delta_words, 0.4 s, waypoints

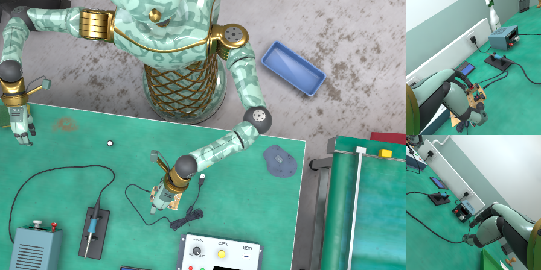R -488 1163 114, 0 92 -40, -2 -40 -92, 10, tips 12 23 105, 13 56 105, 5 37 62. L -136 1182 -41, -25 96 9, 33 0 94, 28, tips 15 -12 92, 14 -68 92, 5 -38 53. Camera 2066, -1 99 10, 100 1 0

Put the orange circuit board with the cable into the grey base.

R right 0 tipaway 0 open 1t500499500i500500500m500500501 L right 137 up 18 away 49 cw 10 tipright 1 close 14t500484495i502517495m500500501
